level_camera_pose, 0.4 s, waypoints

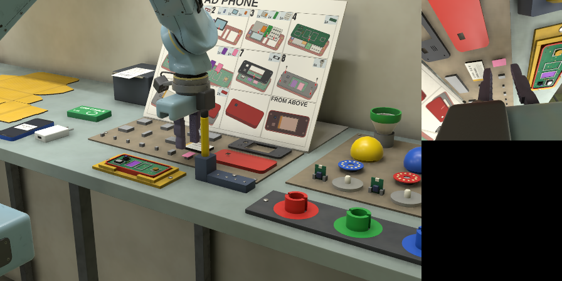R -41 383 1090, 0 100 0, -59 0 -81, 31. Base. Camera 421, -1 34 94, 100 2 0
R490596522500600500441500419031 B500500500

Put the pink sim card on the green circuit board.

R490601522
